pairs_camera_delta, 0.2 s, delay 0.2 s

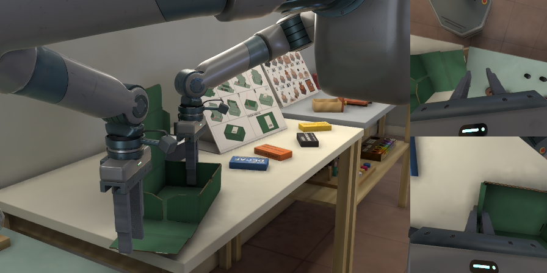R -35 115 1330, 1 97 23, -23 23 -95, 9. L -138 192 920, 1 96 27, -24 27 -93, 46. Base. Camera 1278, -2 -96 -27

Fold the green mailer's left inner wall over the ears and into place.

R: position x=+1 y=+2 z=+4 rotation rx=-5.3 ry=-0.2 rz=+1.1 grip=-1 | L: position x=+4 y=+22 z=+23 rotation rx=+1.4 ry=+0.1 rz=-0.6 | base forward=+0 left=+0 turn_left=+0.0
